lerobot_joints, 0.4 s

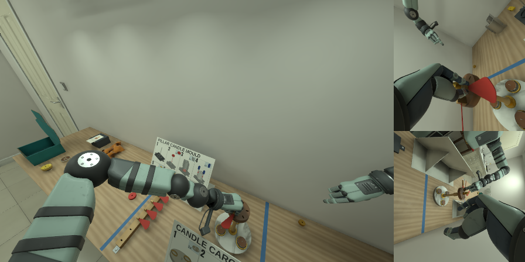R joints 159 54 2 78 39 -76 -172, 442 -437 321, 35 11 -93, -28 96 1, 33, tips 13 7 104, 13 71 105, 5 36 62, -9 34 55. L joints 109 19 63 113 11 10 -87, 426 -118 230, 24 -27 -93, -6 95 -30, 0, tips 11 -29 104, 22 -40 105, 6 -38 53, -8 -36 47. Torso joints 790. Base. Camera 144 5 747, 85 7 -51, 8 -100 0
{"right_j1.pos": 158.6, "right_j2.pos": 54.5, "right_j3.pos": 1.6, "right_j4.pos": 78.3, "right_j5.pos": 39.4, "right_j6.pos": -76.4, "right_j7.pos": -171.8, "right_grip.pos": 42, "right_thumb_x.pos": 12.6, "right_thumb_y.pos": 7.5, "right_thumb_z.pos": 104.5, "right_index_x.pos": 12.6, "right_index_y.pos": 70.9, "right_index_z.pos": 105.5, "right_middle_x.pos": 5.3, "right_middle_y.pos": 36.3, "right_middle_z.pos": 61.9, "right_ring_x.pos": -8.7, "right_ring_y.pos": 33.9, "right_ring_z.pos": 55.4, "left_j1.pos": 109.2, "left_j2.pos": 18.9, "left_j3.pos": 62.7, "left_j4.pos": 113.3, "left_j5.pos": 11.1, "left_j6.pos": 9.7, "left_j7.pos": -87.2, "left_grip.pos": 0, "left_thumb_x.pos": 11.1, "left_thumb_y.pos": -29.1, "left_thumb_z.pos": 104.2, "left_index_x.pos": 22.2, "left_index_y.pos": -39.8, "left_index_z.pos": 104.8, "left_middle_x.pos": 5.5, "left_middle_y.pos": -37.7, "left_middle_z.pos": 52.6, "left_ring_x.pos": -8.2, "left_ring_y.pos": -35.8, "left_ring_z.pos": 46.9, "t1.pos": 789.9, "forward.pos": 0.0, "left.pos": 0.0, "turn_left.pos": 0.0}

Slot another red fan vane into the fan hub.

{"right_j1.pos": 158.6, "right_j2.pos": 54.5, "right_j3.pos": 1.5, "right_j4.pos": 78.3, "right_j5.pos": 39.4, "right_j6.pos": -76.4, "right_j7.pos": -171.9, "right_grip.pos": 42, "right_thumb_x.pos": 12.7, "right_thumb_y.pos": 6.8, "right_thumb_z.pos": 104.5, "right_index_x.pos": 12.5, "right_index_y.pos": 71.4, "right_index_z.pos": 105.5, "right_middle_x.pos": 5.3, "right_middle_y.pos": 36.2, "right_middle_z.pos": 61.6, "right_ring_x.pos": -8.0, "right_ring_y.pos": 34.3, "right_ring_z.pos": 54.8, "left_j1.pos": 108.3, "left_j2.pos": 19.2, "left_j3.pos": 60.4, "left_j4.pos": 103.5, "left_j5.pos": 6.1, "left_j6.pos": -13.1, "left_j7.pos": -99.6, "left_grip.pos": 0, "left_thumb_x.pos": 18.1, "left_thumb_y.pos": -38.1, "left_thumb_z.pos": 101.8, "left_index_x.pos": 16.8, "left_index_y.pos": -30.2, "left_index_z.pos": 100.8, "left_middle_x.pos": 5.5, "left_middle_y.pos": -37.7, "left_middle_z.pos": 52.5, "left_ring_x.pos": -8.2, "left_ring_y.pos": -35.8, "left_ring_z.pos": 46.9, "t1.pos": 790.0, "forward.pos": 0.0, "left.pos": 0.0, "turn_left.pos": 0.0}
